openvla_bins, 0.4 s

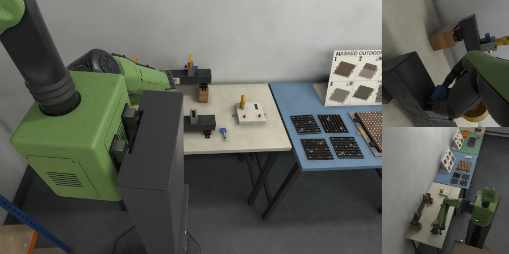R -294 -50 1201, 54 47 70, -16 -76 63, 19, tips 19 24 124, 17 69 126, 6 45 62, -10 43 55. Base. Camera 1006, 2 -64 -77

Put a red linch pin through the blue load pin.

128 128 128 128 128 128 69 125 126 128 127 131 128 128 127 135 128 127 134 128 128 128
